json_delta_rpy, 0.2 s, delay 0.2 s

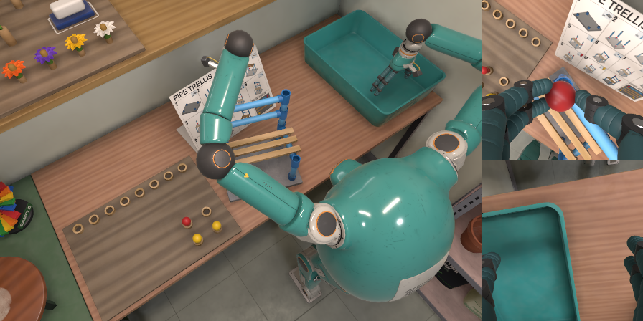R 375 -342 1099, 0 0 -100, 0 100 0, 126, tips 0 -75 146, 12 74 147, -12 74 147. L 519 277 1243, 23 20 -95, 63 -78 -1, 22, tips 0 20 145, 12 -18 146, -12 -20 146. Base. Camera -145 527 2093, 44 -20 -88, -47 -88 -3

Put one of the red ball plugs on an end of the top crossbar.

{"left": {"position": {"x": 0.1, "y": 0.4, "z": -0.4}, "grip": 0.06, "thumb": {"thumb_x": 0.0, "thumb_y": -0.8, "thumb_z": -1.0}, "index": {"index_x": 0.0, "index_y": 0.9, "index_z": 0.1}, "middle": {"middle_x": 0.0, "middle_y": 1.0, "middle_z": -1.0}}}
